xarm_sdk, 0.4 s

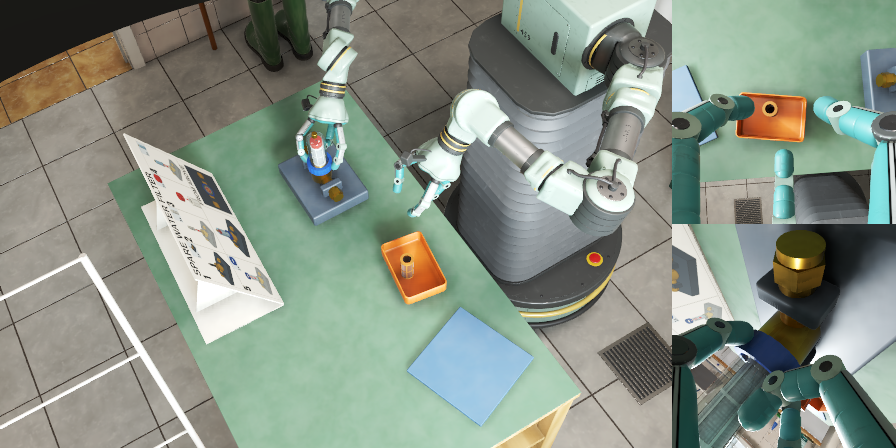R 602 -133 86, 53 49 -69, -83 45 -32, 48, tips 0 -36 144, -18 -10 95, -29 26 149. L 541 172 252, 54 -5 -84, 35 -90 27, 55, tips 0 36 146, 31 -18 147, -31 -18 146. Camera 1020 938 1603, -20 -50 -84, -87 49 -9
right.set_servo_cartesian([602.5, -133.1, 85.8, -155.3, 40.5, -101.8])
right.set_gripper_position(287)
right.move_thumb(0.0, -36.0, 144.4)
right.move_index(-18.0, -10.4, 95.4)
right.move_middle(-29.0, 26.4, 148.6)
left.set_servo_cartesian([540.9, 172.5, 251.9, 161.9, -27.9, 30.0])
left.set_gripper_position(332)
left.move_thumb(0.0, 35.9, 146.4)
left.move_index(31.1, -17.6, 146.6)
left.move_middle(-30.9, -17.6, 146.5)

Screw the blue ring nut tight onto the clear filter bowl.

right.set_servo_cartesian([598.7, -130.7, 83.9, -155.3, 40.4, -107.7])
right.set_gripper_position(194)
right.move_thumb(0.0, -19.0, 137.6)
right.move_index(-18.0, -10.6, 95.9)
right.move_middle(-20.3, 11.3, 146.3)
left.set_servo_cartesian([540.6, 172.2, 252.2, 161.8, -27.9, 30.0])
left.move_thumb(0.0, 36.0, 146.4)
left.move_index(31.7, -17.4, 146.4)
left.move_middle(-31.2, -17.9, 146.5)
